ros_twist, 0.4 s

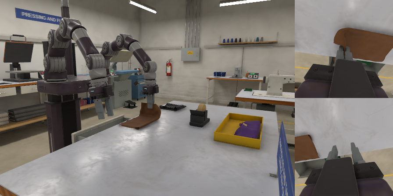R 563 -318 965, 20 0 -98, 0 -100 0, 44. L 564 54 929, 3 1 -100, -1 -100 -1, 8. Base. Camera 1147 -939 1195, -51 84 -19, 85 52 0

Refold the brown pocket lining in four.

right_twist: {linear: {x: 0.000, y: 0.000, z: 0.000}, angular: {x: 0.00, y: 0.00, z: 0.00}}
right_gripper: {position: 0.044}
left_twist: {linear: {x: -0.001, y: -0.007, z: 0.005}, angular: {x: 0.00, y: 0.00, z: 0.00}}
left_gripper: {position: 0.004}
cmd_vel: {linear: {x: 0.000, y: 0.000}, angular: {z: 0.000}}
